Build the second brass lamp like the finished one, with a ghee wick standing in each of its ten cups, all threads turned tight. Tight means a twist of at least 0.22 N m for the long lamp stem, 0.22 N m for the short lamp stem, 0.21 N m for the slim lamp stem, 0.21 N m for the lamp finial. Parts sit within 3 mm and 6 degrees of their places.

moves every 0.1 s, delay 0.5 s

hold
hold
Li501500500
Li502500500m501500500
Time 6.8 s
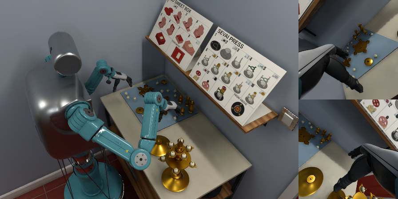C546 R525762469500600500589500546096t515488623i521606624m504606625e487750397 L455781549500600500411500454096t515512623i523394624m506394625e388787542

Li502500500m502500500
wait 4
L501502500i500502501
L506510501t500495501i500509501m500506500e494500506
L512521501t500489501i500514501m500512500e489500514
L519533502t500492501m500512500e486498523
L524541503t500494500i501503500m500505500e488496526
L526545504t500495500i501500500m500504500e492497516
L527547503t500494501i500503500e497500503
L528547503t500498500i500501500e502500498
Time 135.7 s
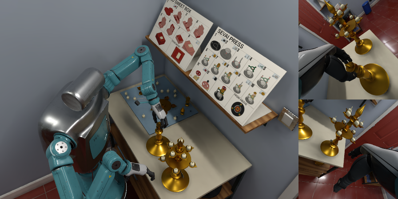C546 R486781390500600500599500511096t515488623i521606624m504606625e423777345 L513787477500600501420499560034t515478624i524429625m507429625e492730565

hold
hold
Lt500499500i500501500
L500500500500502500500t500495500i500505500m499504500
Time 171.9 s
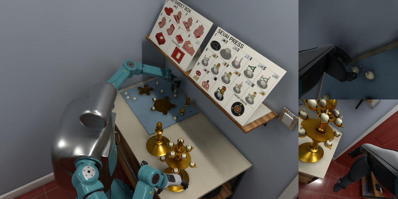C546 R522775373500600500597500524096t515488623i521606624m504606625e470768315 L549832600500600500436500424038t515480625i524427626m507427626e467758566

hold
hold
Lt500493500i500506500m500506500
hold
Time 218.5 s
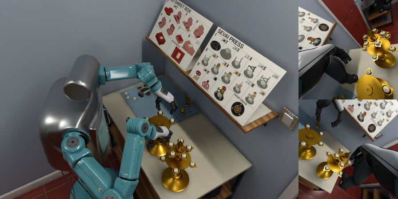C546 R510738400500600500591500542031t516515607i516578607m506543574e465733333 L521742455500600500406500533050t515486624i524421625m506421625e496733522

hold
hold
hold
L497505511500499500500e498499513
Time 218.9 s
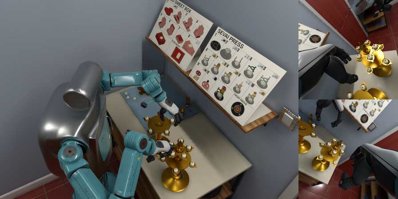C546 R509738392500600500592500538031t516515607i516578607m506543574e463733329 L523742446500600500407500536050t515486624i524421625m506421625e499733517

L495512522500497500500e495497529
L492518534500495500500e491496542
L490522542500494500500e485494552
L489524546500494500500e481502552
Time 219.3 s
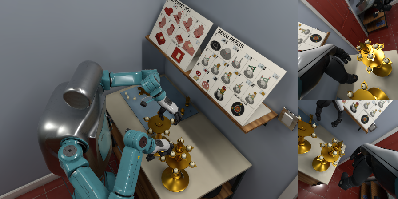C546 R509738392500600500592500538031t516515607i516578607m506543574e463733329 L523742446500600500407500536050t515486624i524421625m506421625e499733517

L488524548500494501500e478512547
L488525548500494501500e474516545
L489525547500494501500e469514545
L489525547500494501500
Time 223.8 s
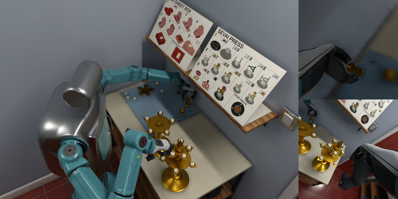C546 R509738392500600500592500538031t516515607i516578607m506543574e463733329 L569823565500600500402500478049t515486624i524422625m506421625e474758558

Lt500496500i500505500m500504500
Lt500496500i500505500m500504500
Lt500496500i500505500m500504500
Lt500496500i500501500m500504500
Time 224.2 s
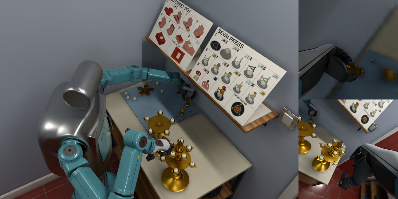C546 R509738392500600500592500538031t516515607i516578607m506543574e463733329 L569823564500600500402500478038t515480624i524428625m506427625e474758558

Lt500501500m500504500
Lt500496499i500503499m500501500
Lt501488497i499508498m500504498
Lt501482495i499510497m500506497
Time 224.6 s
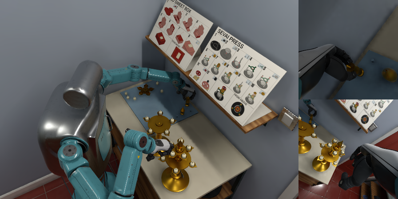C546 R509738392500600500592500538031t516515607i516578607m506543574e463733329 L569823565501600500402500478029t515476624i524433626m506432625e474758558

L500499500
L500496500t501484496m500507498e501495503
L500491500i498509498
L499484499500499500500t502483496
L497479496500498500500t502481495i498511497m499509497
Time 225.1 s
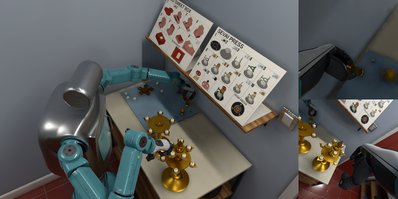C546 R509738392500600500592500538031t516515607i516578607m506543574e463733329 L569823565500600500402500478026t516474624i524434625m506433625e474758558

L492472486500494500500t502479493i498512496m499510496
L486468477500488500500t502478493i498513496
L481469469500484500500
L478473466500482500500
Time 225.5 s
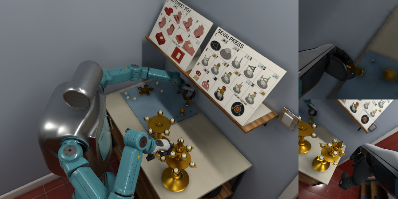C546 R509738392500600500592500538031t516515607i516578607m506543574e464733329 L569821565500600500402500478025t515474624i524435625m507433625e474756560

L478474464500482500500
L478475464500482501500
L478475463499482501500
L477475463500481501500e514498489
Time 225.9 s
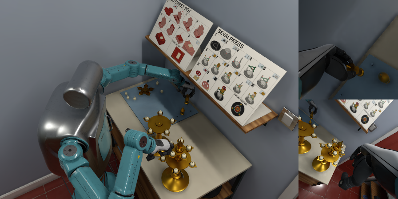C546 R509738392500600500592500538031t516515607i516578607m506543574e464733329 L564810558500600500406500466024t515473624i524435625m506434625e469752565

L477475463500481501500e517497486
L478475463500482501500e520498482
L478476463500482501500e522498479
L478476463500482501500e524486479
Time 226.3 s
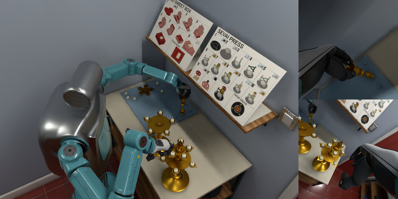C546 R509738392500600500592500538031t516515607i516578607m506543574e464733329 L555799543501600500418501443024t515473624i524435625m506434625e470752565

L479477464500483501500e525462482
L480477467500484501500e522445484
L480477469500483501500e520440478
L479476466500482501500e518441470
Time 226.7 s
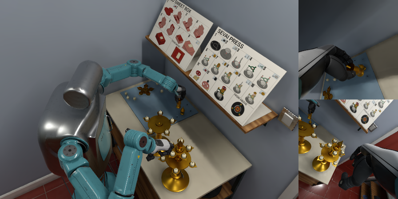C546 R509738392500600500592500538031t516515607i516578607m506543574e464733329 L545789527501600500436501423024t515473624i524435625m506434625e478751558

L477475465500481501500e515447465
Re500500500 L477474464500481501500t504478493m500510496e511453463
L477475464500481501500e507458462
L477475463500481501500e504461459
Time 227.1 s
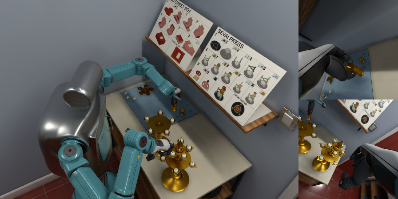C546 R509738392500600500592500538031t516515607i516578607m506543574e464733329 L536780513501600500457500410024t515473624i524435625m506434625e487732550

L478476463500482501500e499461460
L478476463500482501500e495461457
L479482466499483501500e491464460
L481491470499485501500e486464458
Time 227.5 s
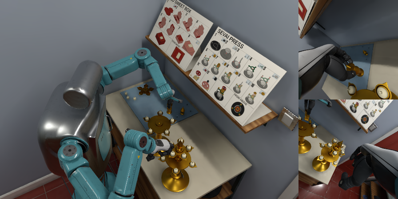C546 R509738392500600500592500538031t516515607i516578607m506543574e464733329 L527770498501600500483501402024t515473624i524435625m506434625e492712536

L488501480500490500500e486472466
L495508491500495500500e492486480
L499509498e498497492
hold
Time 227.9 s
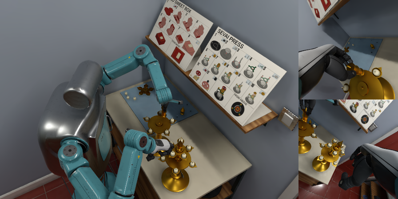C546 R509738392500600500592500538031t516515607i516578607m506543574e464733329 L517761483501600501509501400024t516473624i524435625m506434625e490696518

hold
hold
hold
hold
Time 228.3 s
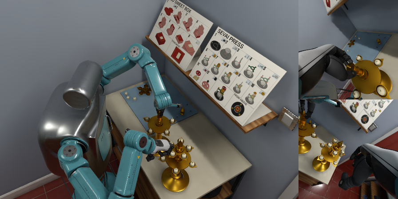C546 R509738392500600500592500538031t516515607i516578607m506543574e464733329 L513762476500600501522501402024t516473624i524435625m506434625e486689509

L500500501
L499501501500500499500e498497498
L499503501e497496497
L499503500e499498497
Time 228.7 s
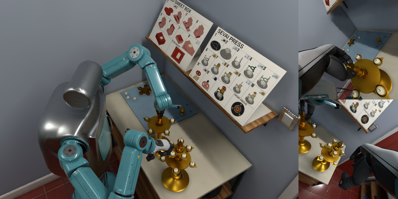C546 R509738392500600500592500538031t516515607i516578607m506543574e464733329 L513763476500600501522500402024t516473624i524435625m506434625e486689509

L500503500e500500498
L500504500e500500498
L500504500e500500498
L500503500e500500498
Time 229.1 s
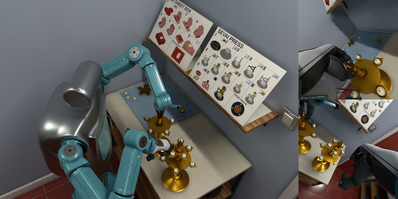C546 R509738392500600500592500538031t516515607i516578607m506543574e464733329 L513764477501600500522500402024t516473624i524435625m506434625e486688508

L500502500t501478493
hold
hold
L499501500500504500500t501479494i498512497
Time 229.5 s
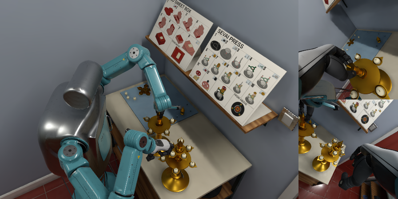C546 R509738392500600500592500538031t516515607i516578607m506543574e464733329 L513766477501600500522500402024t516473624i524435625m506434625e486688507

L499500500500511501500t501482495i498510497m500508497
L499500500500528501500t501483495m500507497
L499500500499543501500t500485496i498509497m500506498
L499500500500551501500e496496527
L499500500500553500500t500486497i498508498m499505498
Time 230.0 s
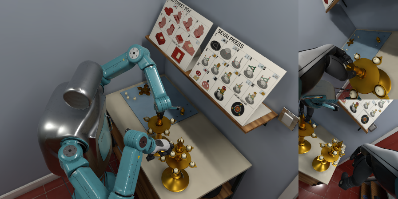C546 R509738392500600500592500538031t516515607i516578607m506543574e464733329 L513766477501600501521500402024t516474624i524435625m506434625e486688507

L499500500500553500500
L499500500500552500500t499487497
L499501500500552500500m500505498
L499501500500553500500e486510551
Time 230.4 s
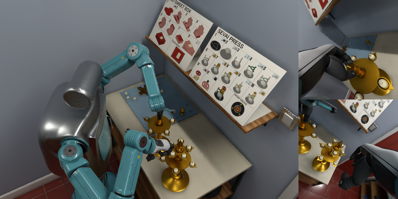C546 R509738392500600500592500538031t516515607i516578607m506543574e464733329 L513766477500600500475500403025t516474624i524435625m507434625e484686514

L499500500500553500500t499488497
L499500501500552501500e481520553
L499501501499551501500
L499501501499550500500e481523541
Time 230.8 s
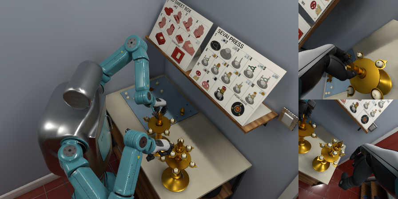C546 R509738392500600500592500538031t516515607i516578607m506543574e463733329 L513766476500600500415500448025t516474624i524434626m506434625e481687531

L499500501499547500500
L500500500500542500500
L500500500500539500500e501528515
L500500500499540500500e508540513
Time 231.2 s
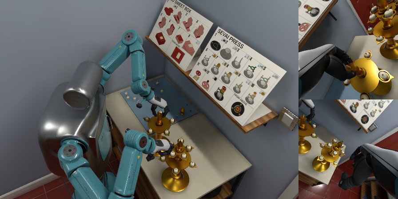C546 R509738392500600500592500538031t516515607i516578607m506543574e463733329 L513766476500600501402499521025t516474624i523434626m506433625e474694552

L501501501499540500500e513545507
L501501501500543500500
L500501501500548500500
L500501500500552500500
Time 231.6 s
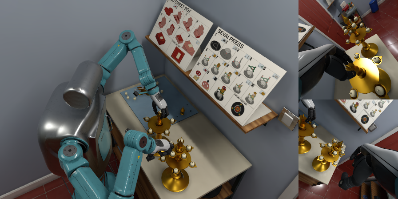C546 R509738392500600500592500538031t516515607i516578607m506543574e464733329 L513766476500600501436499576025t515474624i523434626m506433625e471704561

L500501500500553500500
L500500499500540500500
L500500499500519500500
hold
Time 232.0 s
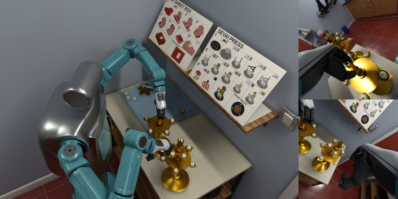C546 R509738392500600500592500538031t516515607i516578607m506543574e464733329 L512766476500600500491500600025t515474624i523435626m506433625e477718560

hold
hold
L500501500500497499500t500491498i500505499m500503499
L500500500500491499500t500497500i500501500m500501500e495496506
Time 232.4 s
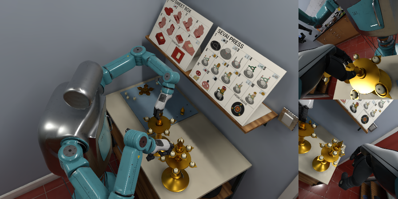C546 R509738392500600500592500538031t516515607i516578607m506543574e464733329 L513766477499600499552501585025t515474624i523435626m506434625e486722551

L500500500501475500500t500501500i500499500m500499500
L501501500500459500500t501501500i499498500m500499500e478491525
L501501500500451500500t501502500i499498500m500498500
L500500501499450500500t501502500i500498500m500498500
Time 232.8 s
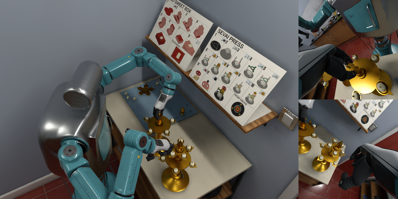C546 R509738392500600500592500538031t516515607i516578607m506543574e464733329 L512766477500600500553500585025t515474624i523435626m506434625e486722551

L500499500499453499500t500501500m500498500
L499499500499456500500e486480506
L499499499499457500500m500501500
L500499499500458500500i500497500m500501500e501488496
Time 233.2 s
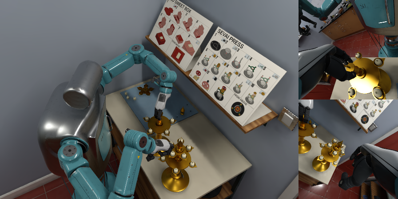C546 R509738392500600500592500538031t516515607i516578607m506543574e464733329 L513767476500600501512499599029t514476625i523433626m506432625e478718560

L500500500500457500500e510495489
L501500500500453500500i500498500
L501500500499450500500
L500499499500449500500
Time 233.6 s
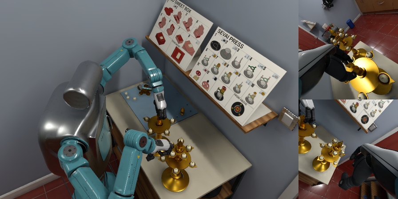C546 R509738392500600500592500538031t516515607i516578607m506543574e464733329 L513767477500600500447500585032t515478625i524431626m506430625e472711563

L500500499500449500500e525480453
L501500500500449500500e520477448
L500500500501449500500
L500500500501449500500m500499500e514487451
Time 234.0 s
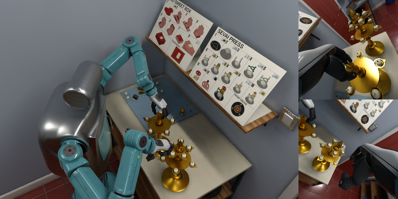C546 R509738392500600500592500538031t516515607i516578607m506543574e464733329 L513767477500600500406500535033t515478625i524429626m506431625e478707555

L499501500501455501500e507485457
L499500500501473500500
Li500501500
hold
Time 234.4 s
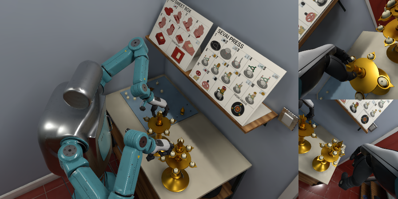C546 R509738392500600500592500538031t516515607i516578607m506543574e464733329 L513766476500600499407500462033t515478625i524429626m506431625e487699536

hold
L500500500500501501500t500498500i500503499m500501500
L500500500500503501500t500494500i500507499m500505500
L500500500500506500500i500506500
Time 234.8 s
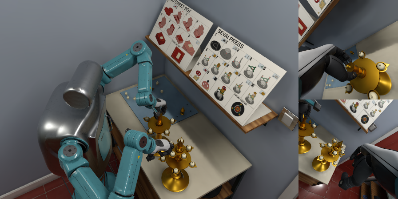C546 R509738392500600500592500538031t516515607i516578607m506543574e463733329 L513766476501600500438501421033t515478625i524429626m506430625e489695524

L500500500500511500500t500495500i500499500m500505500
L500500499499527500500t500496499i500502499m500500499e493500521
L500500499499543500500t500492498i499505499m500502499
L500500500500552500500t501490497i499507498m500504498e483506547
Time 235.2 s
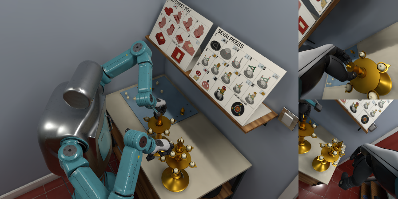C546 R509738392500600500592500538031t516515607i516578607m506543574e463733329 L513766477500600500437500422031t515477625i524431625m506430625e489695525

L500500500500553500500t501490497m500506498
L500500500500553500500t501488497i499507498
L500500500500553500500t501487497m500506498e476523548
L500500500500551500500
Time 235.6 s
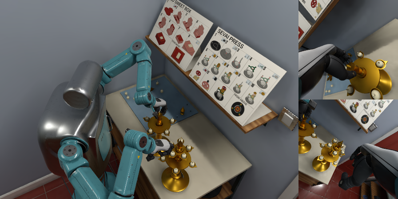C546 R509738392500600500592500538031t516515607i516578607m506543574e463733329 L513766476500600500418500443027t515474625i524432625m506433625e486696534

L500500499499548500500e481516528
L500499499499545500500i499507498
L500499499499543500500
L500500499500542499500
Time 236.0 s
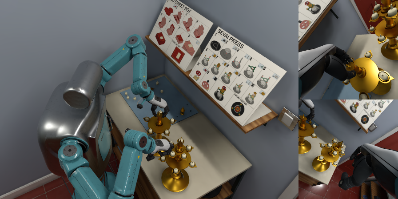C546 R509738392500600500592500538031t516515607i516578607m506543574e463733329 L513767477499600500402499518025t515473624i524433625m506433625e477703554

L499500499500543499500
L499500500500544500500
L499500500500547500500
L499500499500551500500
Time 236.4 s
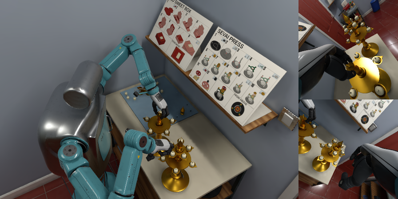C546 R509738392500600500592500538031t516515607i516578607m506543574e463733329 L513767477499600500435499576025t515473624i524433625m506433625e472710563

L499500499500554500500
L499500499500554500500e530507462
L499500499500554500500
L499500499501554500500e524502457
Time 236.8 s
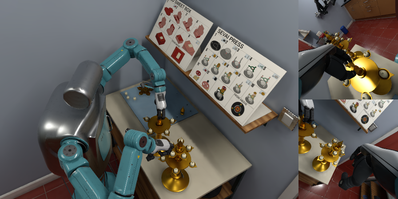C546 R509738392500600500592500538031t516515607i516578607m506543574e463733329 L513767477500600500493500600025t515473624i524433625m506434625e477717560

L499500500501554500500
L499500500501553499500e516497459
L498500500501538499500
L499499500502517499500t499486497i499506499
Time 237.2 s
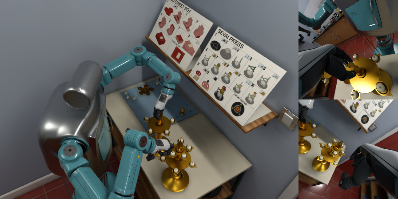C546 R509738392500600500592500538031t516515607i516578607m506543574e463733329 L513767477500600499565500576025t515473624i524433625m506434625e489722546

hold
L499500501
L499500501501500500500
hold
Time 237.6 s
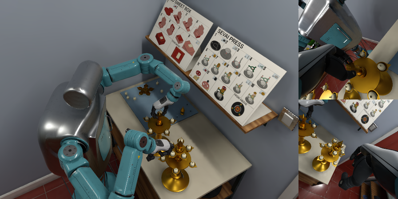C546 R509738392500600500592500538031t516515607i516578607m506543574e464733329 L513767476500600499599500511025t516474625i524433625m506434625e496722530

hold
L499500500501497499500t500491498i500504499m500503499
L499500500501491499500t500498500i500501500m500501500
L500500501500473499500t500501500i500499500m500499500
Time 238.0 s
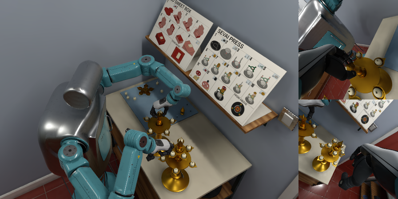C546 R509738392500600500592500538031t516515607i516578607m506543574e464733329 L513767476500600499600500503025t515474625i524434625m506435625e496721529

L500500501500454499500t500501500i500498500m500498500e486500537
L500500501500445500500t501501500i500498500m500498500
L500500501500443500500t501502500i500497500m500497500e475495546
L500500501500443500500i500498500m500498500
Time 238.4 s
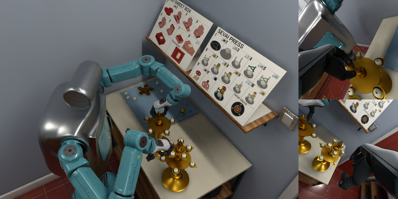C546 R509738392500600500592500538031t516515607i516578607m506543574e464733329 L513767476500600500600500506026t515474625i524434625m506434625e496722530

L500500501500443500500t500502500e470492540
L500500501499444500500t500500499
L500500500499445500500m500499500e471484527
L500500500499450499500m501499500e476476516
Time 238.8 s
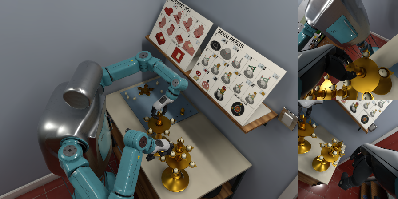C546 R509738392500600500592500538031t516515607i516578607m506543574e463733329 L513767476500600500576500565030t515477625i524431625m506432625e489721546

L500499500499456499500t500499500
L500499500499459500500
L500500500499460500500
L499500499500460500500
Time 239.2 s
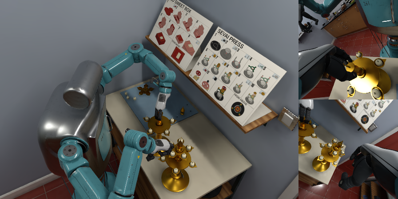C546 R509738392500600500592500538031t516515607i516578607m506543574e463733329 L513767477500600501504499600033t515478625i524430625m506431625e477717561

L499499499500458500500e511495487
L500499499500452500500
L501500500500447500500
L501499500500445499500
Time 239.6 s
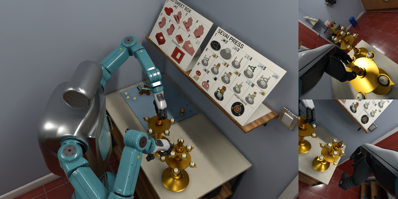C546 R509738392500600500592500538031t516515607i516578607m506543574e463733329 L513767477500600500443500582032t515477624i524430625m507430625e471708563

L500499499500451499500e522481454
L500500499500471499500
L500500500501490500500
hold
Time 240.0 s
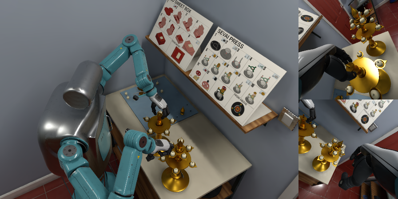C546 R509738392500600500592500538031t516515607i516578607m506543574e464733329 L513767477499600500405499530032t515477624i524430625m507430625e478704553

hold
L500501500500501500500t500499500i500501500m500501500
L500501500500502500500t500495500i500505500m500505500
L500500500500505500500
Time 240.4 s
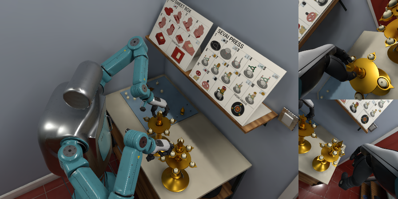C546 R509738392500600500592500538031t516515607i516578607m506543574e464733329 L513766476501600500403501475032t515477624i524430625m507430625e484699541

L500500500500511500500t500499500i500505500m500505500
L500500500500529501500t500497499i499501499m500501499
L499500500500545501500t500492498i499503499m500502499
L499500501499552500500t500486497i499505499m499505498e474520544
